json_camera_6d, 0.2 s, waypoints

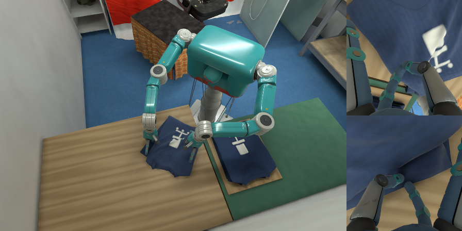R -137 153 1194, -5 61 79, -98 -19 8, 6, tips 0 -10 123, 96 0 109, 0 10 123, -96 0 108. L 96 171 1097, -24 48 84, -97 -17 -18, 0, tips 0 5 122, 90 0 114, 0 -6 123, -87 0 116. Base. Camera 1132, 0 -50 -86
{"right": {"position": [-0.137, 0.153, 1.194], "rotation": [-0.201, 0.771, -0.604, -0.978, -0.188, 0.085], "gripper": 0.006, "thumb": [0.000, -0.010, 0.123], "index": [0.096, 0.000, 0.109], "middle": [0.000, 0.010, 0.123], "ring": [-0.096, 0.000, 0.108]}, "left": {"position": [0.096, 0.171, 1.097], "rotation": [-0.060, 0.857, -0.512, -0.968, -0.175, -0.180], "gripper": 0.000, "thumb": [0.000, 0.005, 0.122], "index": [0.090, 0.000, 0.114], "middle": [0.000, -0.006, 0.123], "ring": [-0.087, 0.000, 0.116]}, "base": [0.000, 0.000, 0.000]}

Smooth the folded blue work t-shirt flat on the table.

{"right": {"position": [-0.137, 0.157, 1.200], "rotation": [-0.205, 0.761, -0.616, -0.977, -0.193, 0.087], "gripper": 0.006, "thumb": [0.000, -0.011, 0.123], "index": [0.096, 0.000, 0.109], "middle": [0.000, 0.010, 0.123], "ring": [-0.097, 0.000, 0.108]}, "left": {"position": [0.096, 0.171, 1.096], "rotation": [-0.060, 0.857, -0.512, -0.968, -0.175, -0.180], "gripper": 0.000, "thumb": [0.000, 0.003, 0.121], "index": [0.091, 0.000, 0.113], "middle": [0.000, -0.002, 0.121], "ring": [-0.086, 0.000, 0.116]}, "base": [0.000, 0.000, 0.000]}
